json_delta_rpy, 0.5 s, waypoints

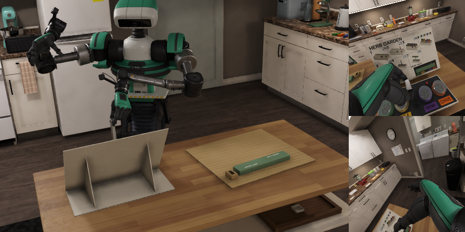R 558 -232 541, 68 51 -53, 59 -80 -2, 96, tips 15 -12 123, 21 106 124, 4 106 125, -13 107 122, -28 104 102. L 479 -8 218, 22 -35 -91, -86 -51 -1, 14, tips 15 -26 124, 15 -64 125, 7 -45 62, -10 -43 56, -22 -42 51. Base. Camera 2175 525 983, -91 -14 -39, -13 99 -4

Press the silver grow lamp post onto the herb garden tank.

{"right": {"position": {"x": -0.3, "y": -0.5, "z": -0.2}, "index": {"index_x": 0.0, "index_y": -0.1, "index_z": 0.0}, "ring": {"ring_x": 0.0, "ring_y": -0.1, "ring_z": 0.0}}, "left": {"position": {"x": 0.1, "y": -1.4, "z": 0.4}, "rotation": {"roll": -0.1, "pitch": -0.2, "yaw": -0.2}, "grip": 0.21, "thumb": {"thumb_x": -0.2, "thumb_y": 4.8, "thumb_z": 0.2}, "index": {"index_x": -0.3, "index_y": -4.8, "index_z": 0.4}, "middle": {"middle_x": 0.0, "middle_y": -0.1, "middle_z": 0.0}, "ring": {"ring_x": -0.1, "ring_y": -0.3, "ring_z": -0.2}, "little": {"little_x": 0.4, "little_y": 0.0, "little_z": 0.0}}, "base": {"forward": 0.0, "left": 0.1, "turn_left": 0.0}}
